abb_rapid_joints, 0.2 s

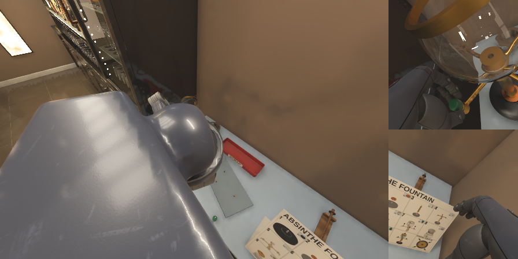R joints 49 22 -37 129 27 -108 -4, 402 -232 425, 0 0 -100, 98 20 0, 96, tips 15 -12 123, 21 106 124, 4 106 125, -13 107 122, -28 104 102. L joints 90 46 3 44 25 -63 -49, 152 790 248, 0 0 -100, -65 -76 0, 17, tips 16 -29 125, 25 -61 126, 7 -62 126, -10 -43 56, -22 -42 50. Torso joints 780. Base. Head 71 48. Camera 57 77 900, 21 64 -74, 95 -32 0
T_ROB_R: MoveAbsJ [49.3,22.4,-37.4,128.9,27.3,-107.8,-3.5], vmax, fine, tool0;
T_ROB_R: g_MoveTo 96.0;
T_ROB_R: Set_thumb [15.0,-12.0,123.1];
T_ROB_R: Set_index [21.1,105.7,124.2];
T_ROB_R: Set_middle [4.0,106.4,125.3];
T_ROB_R: Set_ring [-12.5,106.7,121.6];
T_ROB_R: Set_little [-28.1,104.4,102.2];
T_ROB_L: MoveAbsJ [90.4,46.1,3.0,43.6,24.9,-63.4,-49.5], vmax, fine, tool0;
T_ROB_L: g_MoveTo 17.2;
T_ROB_L: Set_thumb [16.1,-29.0,124.8];
T_ROB_L: Set_index [25.0,-60.5,125.8];
T_ROB_L: Set_middle [6.6,-61.9,126.2];
T_ROB_L: Set_ring [-10.0,-43.0,56.0];
T_ROB_L: Set_little [-21.9,-41.9,50.5];
Set_torso [780.3];
Set_base [0.0,0.0,0.0];
Set_head [71.5,47.6];

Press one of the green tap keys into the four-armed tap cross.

T_ROB_R: MoveAbsJ [49.2,22.4,-37.5,128.8,27.2,-107.7,-3.5], vmax, fine, tool0;
T_ROB_R: Set_index [21.1,105.6,124.2];
T_ROB_R: Set_ring [-12.6,106.7,121.6];
T_ROB_L: MoveAbsJ [90.4,46.3,3.0,43.6,24.9,-63.6,-49.4], vmax, fine, tool0;
T_ROB_L: g_MoveTo 33.7;
T_ROB_L: Set_thumb [15.1,-19.0,123.8];
T_ROB_L: Set_index [24.0,-73.5,124.8];
T_ROB_L: Set_middle [6.6,-72.9,125.2];
T_ROB_L: Set_ring [-10.0,-41.0,59.0];
T_ROB_L: Set_little [-21.9,-39.9,54.5];
Set_base [0.0,-0.1,0.0];
